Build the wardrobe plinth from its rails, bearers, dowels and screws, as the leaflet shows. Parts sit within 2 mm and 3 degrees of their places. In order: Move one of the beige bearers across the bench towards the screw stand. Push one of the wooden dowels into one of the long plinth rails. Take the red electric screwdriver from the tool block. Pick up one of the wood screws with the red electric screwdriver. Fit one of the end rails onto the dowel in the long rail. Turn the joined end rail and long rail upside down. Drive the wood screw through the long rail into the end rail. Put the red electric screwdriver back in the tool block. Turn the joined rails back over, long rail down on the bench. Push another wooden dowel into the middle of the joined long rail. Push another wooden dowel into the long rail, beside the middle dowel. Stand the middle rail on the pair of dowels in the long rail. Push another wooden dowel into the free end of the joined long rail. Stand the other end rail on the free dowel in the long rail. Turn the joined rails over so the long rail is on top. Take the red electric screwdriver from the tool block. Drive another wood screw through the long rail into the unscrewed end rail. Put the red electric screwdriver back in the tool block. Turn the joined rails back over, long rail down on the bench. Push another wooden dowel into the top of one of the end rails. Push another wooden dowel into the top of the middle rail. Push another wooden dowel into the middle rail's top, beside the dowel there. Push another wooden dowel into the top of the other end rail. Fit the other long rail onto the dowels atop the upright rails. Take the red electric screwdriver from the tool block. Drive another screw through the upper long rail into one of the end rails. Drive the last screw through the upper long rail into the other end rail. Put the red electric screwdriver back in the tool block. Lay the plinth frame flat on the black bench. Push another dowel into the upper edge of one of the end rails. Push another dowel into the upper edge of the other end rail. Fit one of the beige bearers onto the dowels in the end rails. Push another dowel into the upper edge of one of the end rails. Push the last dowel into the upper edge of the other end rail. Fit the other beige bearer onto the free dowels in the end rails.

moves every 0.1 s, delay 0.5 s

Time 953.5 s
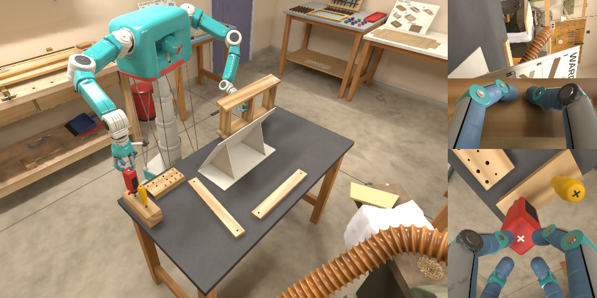C541 R403696453498600501441499419021t500482621i518500621m500517621r483500621e361621507 L540716601552525418561422515021t500514621i515500622m500479622r480500622e518646690

Rt500504499i494500498m500494498r506500498 L523484553518507501500
Rt500493504i509500505m500509505r491500505 L519484551517505501500
L517482554516505502500
L516481560517505503500
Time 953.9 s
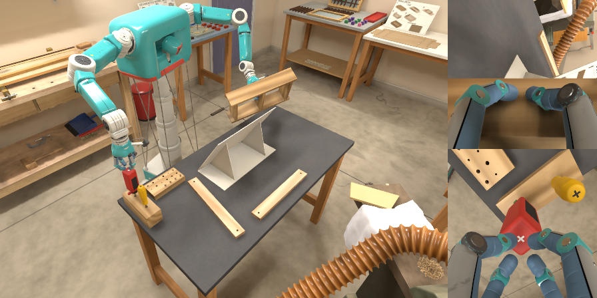C541 R403696453498600501441499419010t500487620i511500619m500511619r489500619e361621507 L556711623531557424563427472021t500514621i515500622m500479622r480500622e523625707

Rt500498501 L513480563518505504500
L510479562517504504500
L507479562517503504500
L505479563517502505500
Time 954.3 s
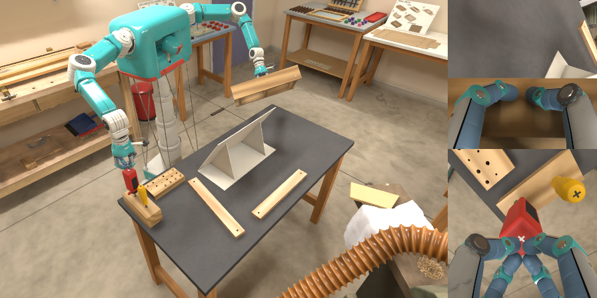C541 R403696453498600501441499419012t500487622i512500621m500512621r488500621e361621507 L564709643523574437561439450021t500514621i515500622m500479622r480500622e521624723

L502480563517501505500
L499481563517500505500
L497482561516500506500
L496483557515499506500
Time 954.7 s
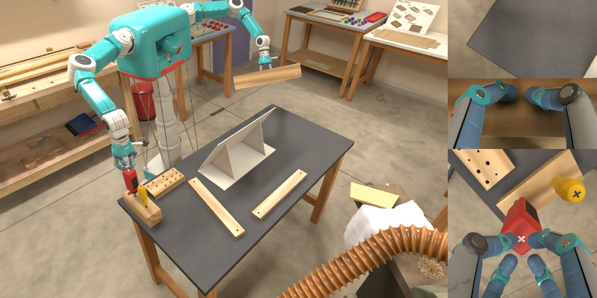C541 R403696453498600501441499419020t500484623i516500623m500517623r484500623e361621507 L569704674513592462560462429021t500514621i515500622m500479622r480500622e516618737

L497484547512499504500
L497486533508500503500
L498489517505500501500
L499491505
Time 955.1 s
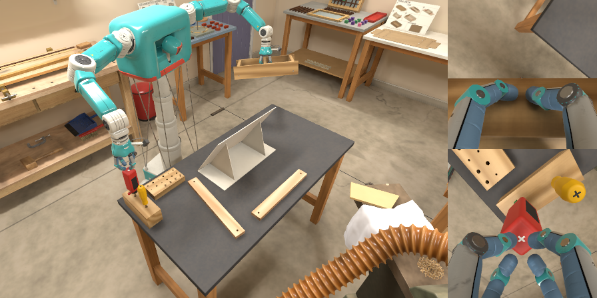C541 R403696453498600500441499419020t500484623i517500623m500517623r484500623e361621507 L569700702504599486561487422021t500514621i515500622m500479622r480500623e513613743

hold
hold
hold
L498493500
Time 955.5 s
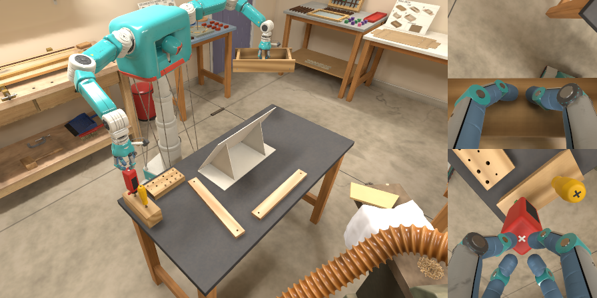C541 R403696454498600500441499419020t500484623i517500623m500517623r484500623e361621507 L568698717499600500561500421021t500514621i515500622m500479622r480500623e511612746

hold
R497500499
hold
hold
hold
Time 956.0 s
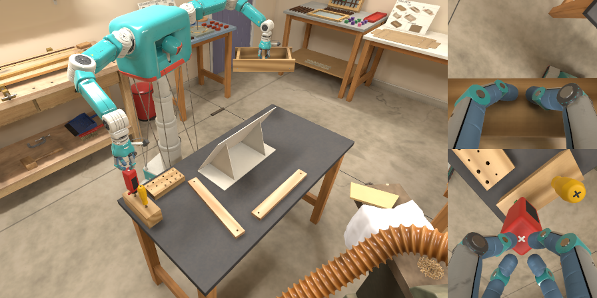C541 R403696453498600500441499419020t500484623i517500623m500517623r484500623e361621507 L569697717499600500561500421021t500514621i515500622m500479622r480500623e511611746

B500500497
B501500490
B502499477
R497499500 L499493498 B503499464
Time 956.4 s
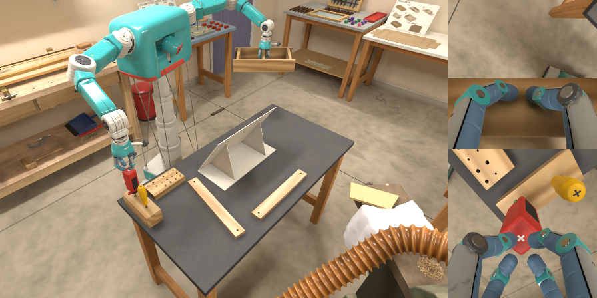C541 R403696453498600500441499419020t500484623i517500623m500517623r484500623e361621507 L569697717499600500561500421021t500514621i515500622m500479622r480500623e511611746

R496499499500501500500 B504498454
L499493497 B504496446
B505495439
R497499500 B505493434
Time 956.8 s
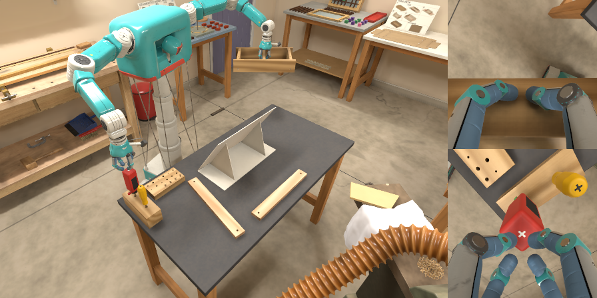C541 R397696454498600500439499421020t500484623i517500623m500517623r484500623e357621509 L571697713499600500559500419021t500514621i515500622m500479622r480500623e514611743

B506490433
B506487433
L499494498 B506485435
B506482438
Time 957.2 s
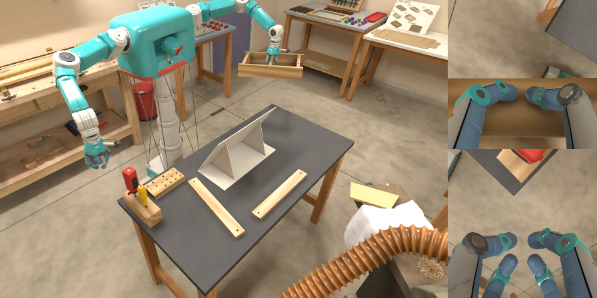C541 R372696456498600501428499431020t500484623i517500623m500517623r484500623e343621515 L581697688500600500547500412021t500514621i515500622m500479622r480500623e526611729

B505479442
L498493501 B505477450
B506474455
R498499501 L498493501 B506472464
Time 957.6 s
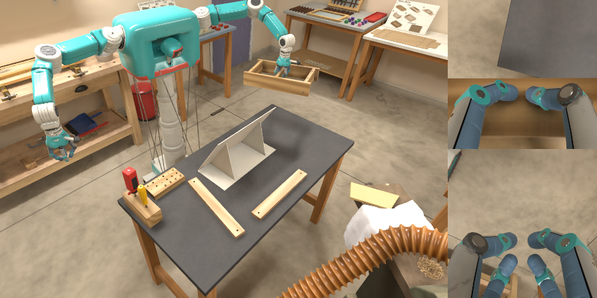C541 R328696470498600501413499451020t500484623i517500623m500517623r484500623e313621536 L590697641500600500523500403021t500514621i515500622m500479622r480500623e549612691

R500500499 B506471477
B505470485
R498498502
R499499502 L499493506
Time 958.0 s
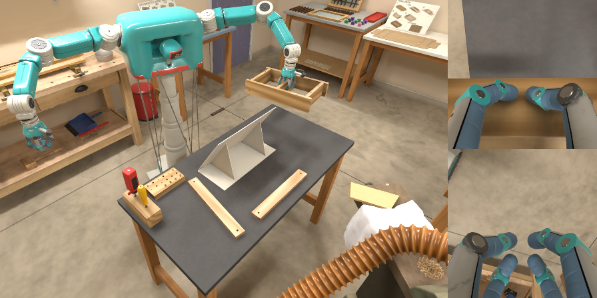C541 R304696485498600502406499466020t500484623i517500623m500517623r484500623e301621550 L589697611500600500507500400021t500514621i515500622m500479622r480500623e556612670

L499493502
R499499500
hold
hold
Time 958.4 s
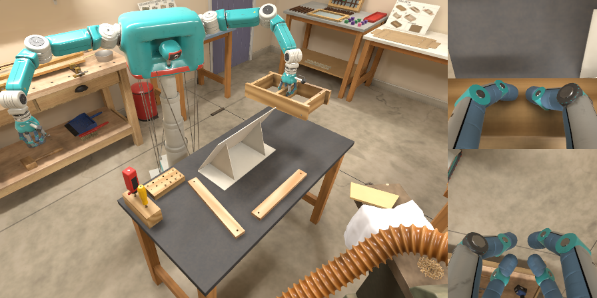C541 R295696491498600502404499472020t500484623i517500623m500517623r484500623e295621559 L587697599500600501501501400021t500514621i515500622m500479622r480500623e559611657

hold
B500500500
R499504501e499507501 L498498501e501507504
R496510504e498516502 L496504500e501519505
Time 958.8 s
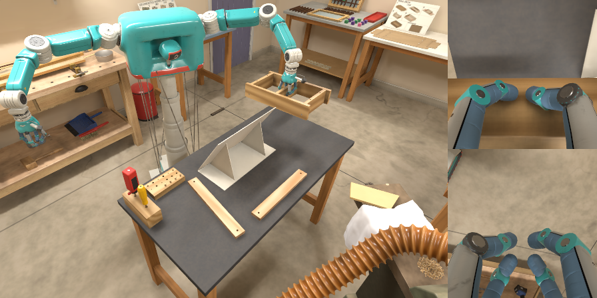C541 R295696491498600502404499472020t500484623i517500623m500517623r484500623e295621559 L587697599500600500501500400021t500514621i515500622m500479622r480500623e559611657

R500519501e500525500 L500513505e501527508
R502524498e500530499 L500519502e501531507
R500527500e500531499 L499523502e501533505
R497525503e499528501 L498519502e501531503
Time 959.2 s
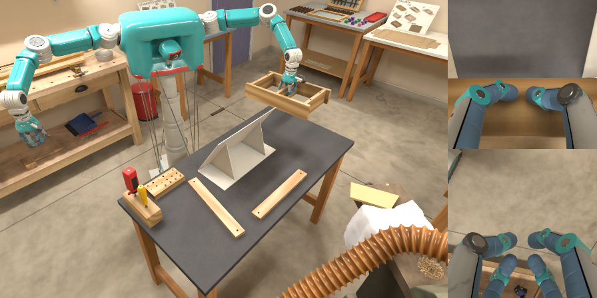C541 R294696492498600502404499473020t500484623i517500623m500517623r484500623e294622561 L587698598500600500500500400021t500514621i515500622m500479622r480500623e559613658

R495523504e499526501 L497516500e501529501
R497522502e499525501 L498515498e501528502
R499518500e499522501 L499513499e501524502
R499516501e499520500 L499510501e500521503
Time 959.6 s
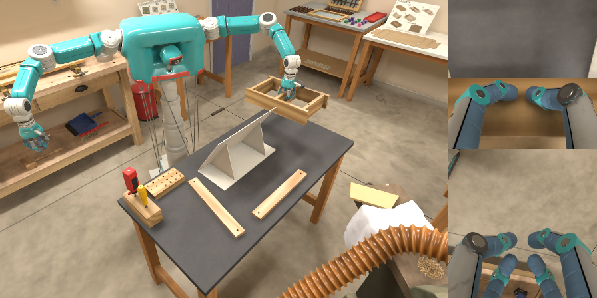C541 R296705490498600502404499472020t500484623i517500623m500517623r484500623e295631560 L588707600500600501501501400021t500514621i515500622m500479622r480500623e560623660

R498514502e499520501 L499507501e500522504
R498508501e498516501 L498502501e501518505
Le500508504
hold
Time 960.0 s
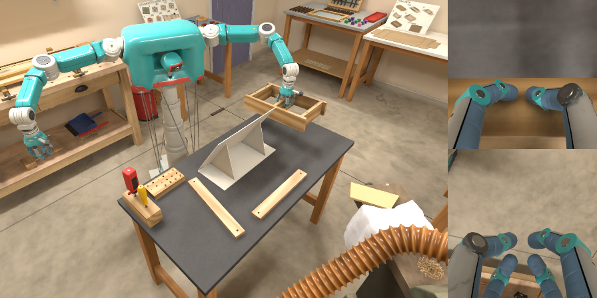C541 R295716491498600502404499472020t500484623i517500623m500517623r484500623e294642560 L587718599500600501501501400021t500514621i515500622m500479622r480500623e560637661

hold
hold
hold
L499496501
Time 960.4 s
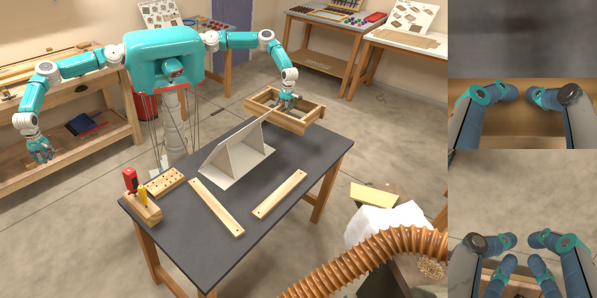C541 R295721491498600502404499472020t500484623i517500623m500517623r484500623e294651560 L587722599500600500501500400021t500514621i515500622m500479622r480500623e561647663

L498505501
L497516500
L496527498500499501500
L496531497
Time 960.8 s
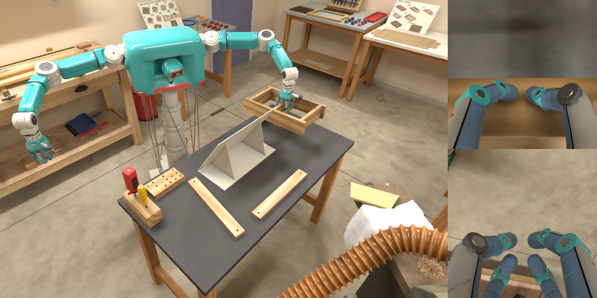C541 R295721491498600502404499472020t500484623i517500623m500517623r484500623e294651560 L587722599500600500501500400021t500514621i515500622m500479622r480500623e560647663

L496527498
L497518499
L498506500
L499497501
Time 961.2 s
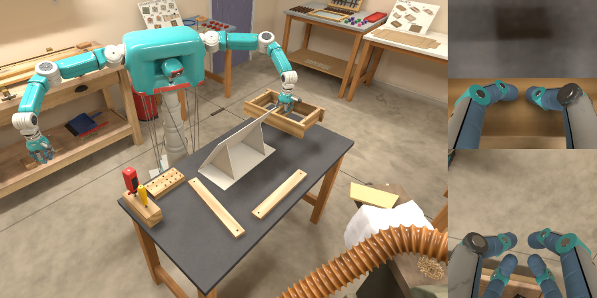C541 R295721491498600502404499472020t500484623i517500623m500517623r484500623e294651560 L587729599500600500501500400021t500514621i515500622m500479622r480500623e561649662

L499493501
hold
hold
hold
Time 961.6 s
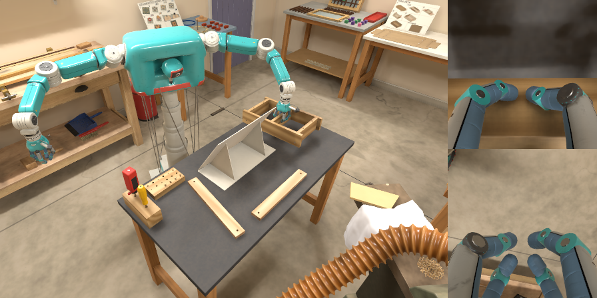C541 R295721491498600502404499472020t500484623i517500623m500517623r484500623e294651560 L586742598499600500501500400021t500514621i515500622m500479622r480500623e560657658

L499492501
hold
L498492500
hold
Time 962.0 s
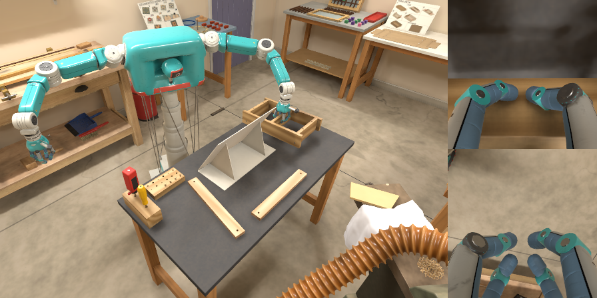C541 R295721491498600502404499472020t500484623i517500623m500517623r484500623e294651560 L586743598499600500501500400021t500514621i515500622m500479622r480500623e560658657

hold
hold
L500498498500502500500
L500504496500503500500
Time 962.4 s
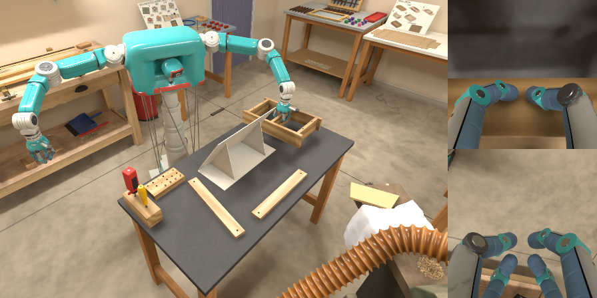C541 R295721491498600502404499472020t500484623i517500623m500517623r484500623e294651560 L586742598499600500501500400021t500514621i515500622m500479622r480500623e560657658

R499499501 L499507497
L499507500500501499500
L500505501
L499503501
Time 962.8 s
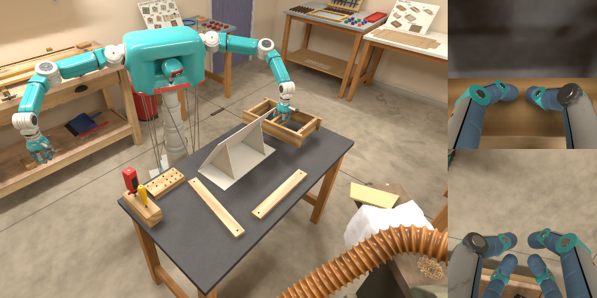C541 R295721491498600502404499472020t500484623i517500623m500517623r484500623e294651560 L586743598499600500500500400021t500514621i515500622m500479622r480500623e560658657

L499501501
L499501501
L499500501499500500500
hold
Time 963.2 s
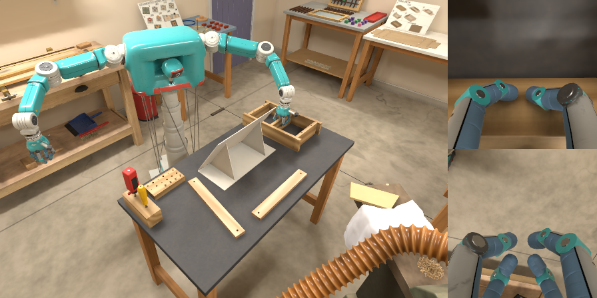C541 R295721491498600502404499472020t500484623i517500623m500517623r484500623e294651560 L586748597499600501498501400021t500514621i515500622m500479622r480500623e559662654

hold
L499502501
L499504501
hold
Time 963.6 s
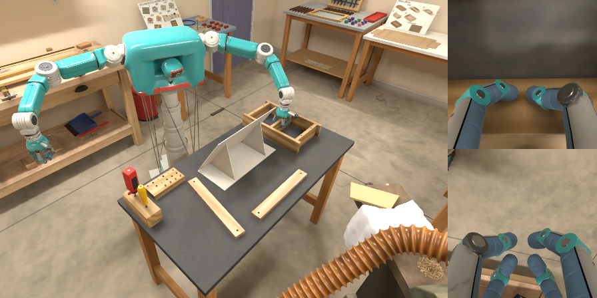C541 R295721491498600502404499472020t500484623i517500623m500517623r484500623e294651560 L586750597499600501498501400022t500514621i515500622m500479622r480500623e559663653

hold
L499508501t500477484i465500472m500536474r537500472
Lt500492496i486500493m500514494r515500494
L499507501t500501500i501500500m500499500r499500500
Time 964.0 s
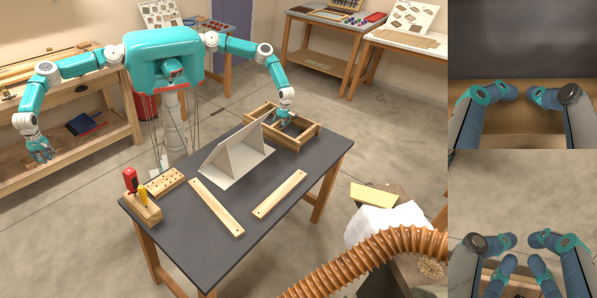C541 R295721491498600502404499472020t500484623i517500623m500517623r484500623e294651560 L586750597499600501498501400022t500514621i515500622m500479622r480500622e559663653

L499505501t500502500i502500500m500498500r498500500
L499496501t500503500i504500500m500497500r497500500
L499483501t500503500i504500500m500497500r497500500
L499466501t500514501i516500500m500488500r488500500
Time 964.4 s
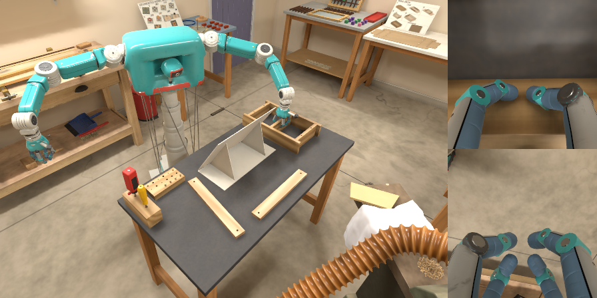C541 R294721491498600502404499472020t500484623i517500623m500517623r484500623e294651560 L586750597500600501498501400022t500515621i515500622m500479622r480500623e558663653

L499456501t500517501i516500501m500486500r486500500
L500453501t500512501m500491501r492500500
L500456501m500498500
L500464500
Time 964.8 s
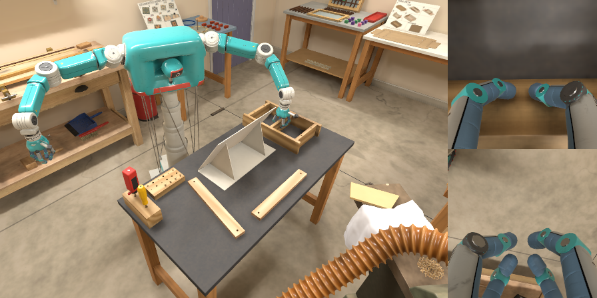C541 R295721491498600502404499472020t500484623i517500623m500517623r484500623e294651560 L586747596499600500498500400030t500519622i519500622m500475623r476500623e559661655

L500475501
L500487501m500501500
hold
hold
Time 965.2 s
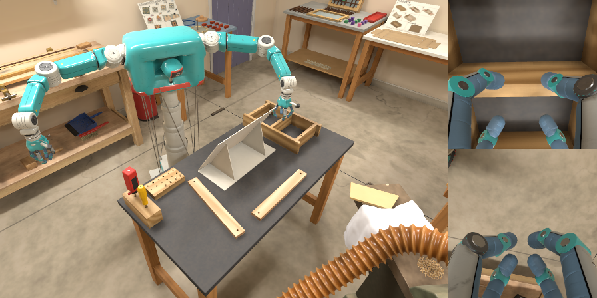C541 R295721491498600502404499472020t500484623i517500623m500517623r484500623e294651560 L586731596500600500498500400057t500534623i533500623m500464623r465500623e560653658

hold
hold
hold
L500500501
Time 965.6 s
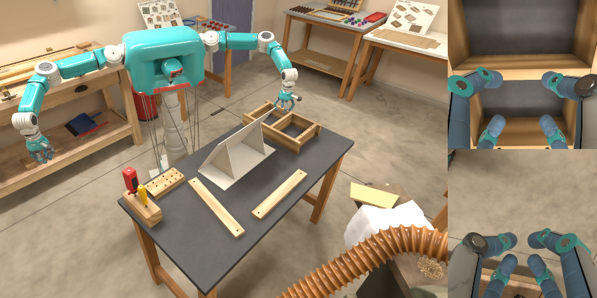C541 R295721491498600502404499472020t500484623i517500623m500517623r484500623e294651560 L586722596499600500498500400056t500534623i535500623m500465623r465500623e560648660

hold
hold
hold
B503500496
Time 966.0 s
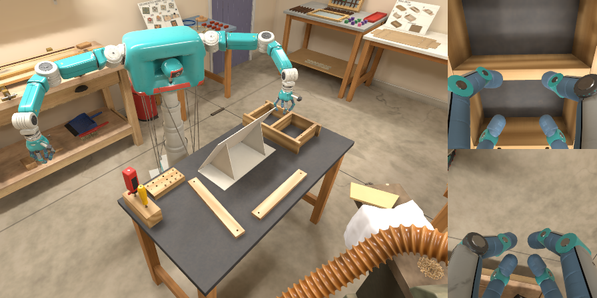C541 R295721491498600502404499472020t500484623i517500623m500517623r484500623e294651560 L586722596499600500498500400056t500534623i535500623m500465623r465500623e560648660

B513500485
B526499470
R499501499 L500500496 B539498456
L500500495 B548498444
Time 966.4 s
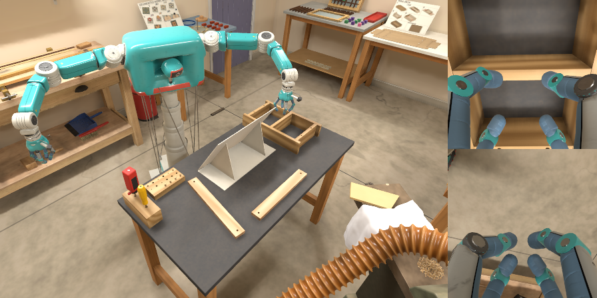C541 R295721491498600502404499472020t500484623i517500623m500517623r484500623e294651560 L586723597499600500498500400056t500534623i535500623m500465623r465500623e560648660

B555497436
R499498502 B558495434
L499499499 B557494439
B552493449
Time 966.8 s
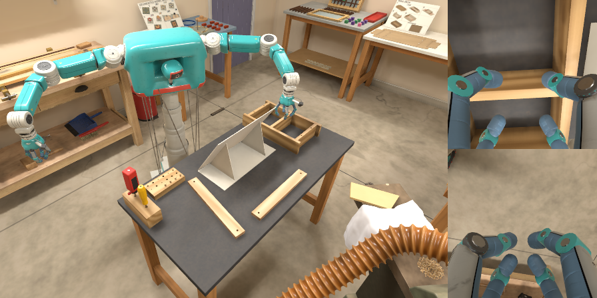C541 R288720492498600501402499478020t500484623i517500623m500517623r484500623e292651560 L585722579499600500492500400056t500534623i535500623m500465623r465500623e563648648

R500498500 B544492466
B533490486
R501498501 L502498504 B519489502
L502497505
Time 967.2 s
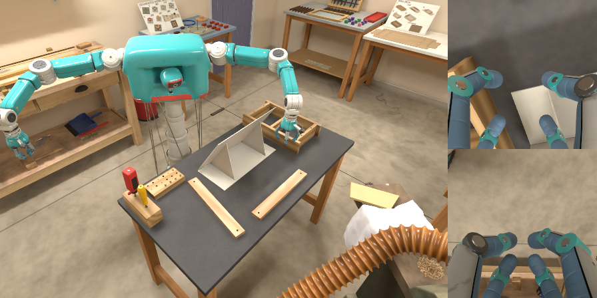C541 R264721501499600502400499502020t500484623i517500623m500517623r484500623e283651568 L573723513499600501468500405056t500534623i535500623m500465623r465500623e568649582

hold
hold
hold
hold
